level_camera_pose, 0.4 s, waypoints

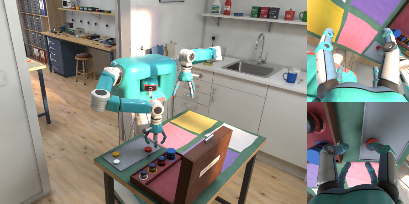R 28 765 1166, 0 100 0, -6 0 100, 58, tips 0 -36 123, 36 0 123, 0 36 123, -36 0 123. L 191 528 1341, 0 100 0, 51 0 -86, 126, tips 0 73 123, 73 0 123, 0 -73 123, -73 0 123. Base. Camera 847, 1 41 91, 100 -2 0
R507691542500600500494500600058t500500500i500500500m500500500r500500500 L548632585500600500551500414126t500500500i500500500m500500500r500500500 B500500500

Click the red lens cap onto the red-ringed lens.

R499700548499600501494499600058i499500500
